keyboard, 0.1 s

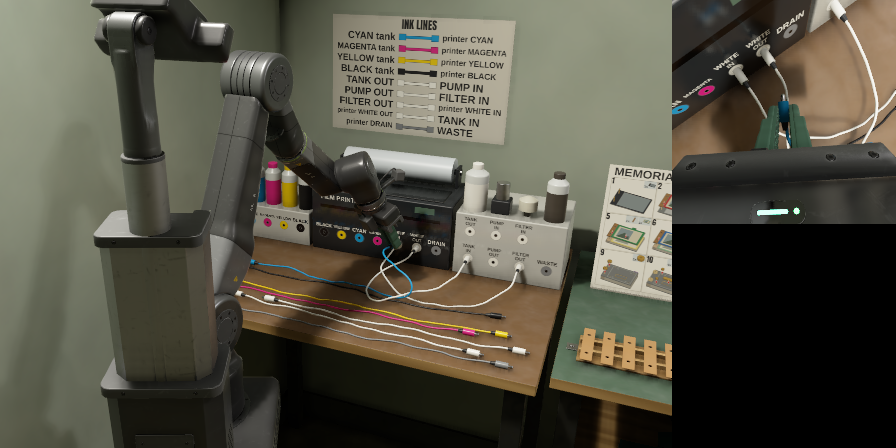R 137 635 1480, 41 87 29, 59 0 -81, 11. Camera 737, 0 37 93, 100 0 0

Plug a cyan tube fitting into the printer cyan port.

> a21 w13 q4 x11
